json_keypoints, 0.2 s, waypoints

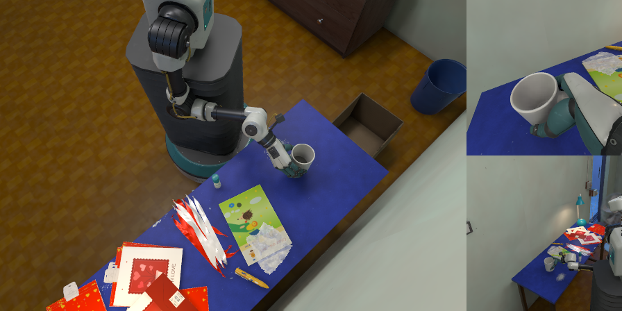R 502 -298 81, 72 26 -64, 38 -92 5, 72, tips 14 4 125, 20 90 126, 4 91 125, -13 89 122, -27 87 110. Camera 440 -782 1205, -15 36 -92, 96 28 -5
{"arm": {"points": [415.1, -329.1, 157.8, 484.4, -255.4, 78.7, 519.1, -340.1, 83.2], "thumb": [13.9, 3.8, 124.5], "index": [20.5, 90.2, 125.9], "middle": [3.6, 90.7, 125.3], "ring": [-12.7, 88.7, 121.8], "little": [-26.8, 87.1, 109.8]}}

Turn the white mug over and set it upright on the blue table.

{"arm": {"points": [413.7, -329.3, 155.7, 489.4, -260.7, 82.0, 516.1, -332.5, 82.3], "thumb": [15.5, 44.0, 117.7], "index": [20.8, 68.6, 125.0], "middle": [4.0, 80.1, 124.2], "ring": [-12.6, 83.6, 121.8], "little": [-27.6, 89.9, 108.5]}}
